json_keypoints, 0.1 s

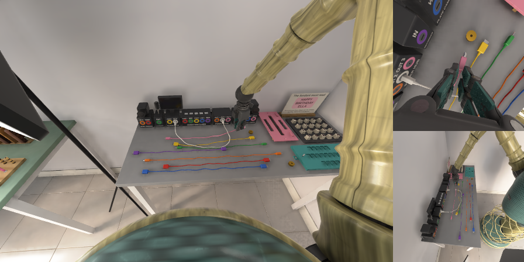R 722 -294 82, 3 -12 -99, -97 -26 0, 11. Base. Camera 132 -4 645, 71 -3 -71, -5 -100 0
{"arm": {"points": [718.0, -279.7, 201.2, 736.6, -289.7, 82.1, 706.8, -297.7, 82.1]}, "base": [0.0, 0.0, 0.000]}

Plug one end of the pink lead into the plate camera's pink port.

{"arm": {"points": [716.8, -305.8, 202.1, 732.5, -313.8, 82.9, 714.6, -323.4, 83.0]}}
